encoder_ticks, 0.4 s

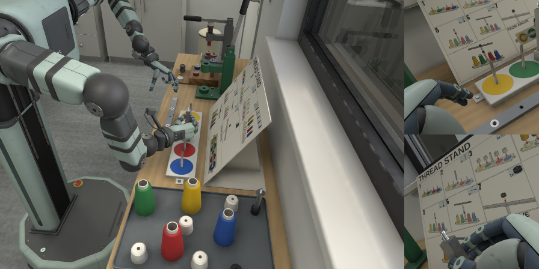R joints 88 17 13 93 -71 24 -9, 500 -8 869, 4 98 -18, 100 -4 2, 7, tips 20 29 104, 20 49 105, 5 49 105, -8 36 47. L joints 121 86 18 133 3 20 -65, 379 223 840, 6 -50 -86, -100 1 -7, 81, tips 13 11 103, 20 -89 104, 5 -89 105, -8 -34 56. Torso joints 716. Base. Camera 559 -787 1430, -1 78 -62, 100 6 7
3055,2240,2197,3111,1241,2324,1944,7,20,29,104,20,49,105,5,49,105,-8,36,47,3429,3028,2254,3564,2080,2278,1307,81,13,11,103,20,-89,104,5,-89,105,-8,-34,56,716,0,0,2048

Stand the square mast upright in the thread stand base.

3082,2243,2190,3148,1257,2332,1942,0,20,29,104,20,49,105,5,49,105,-8,36,47,3433,3035,2255,3567,2087,2279,1306,81,13,10,103,20,-89,104,5,-89,105,-8,-33,56,715,0,0,2048
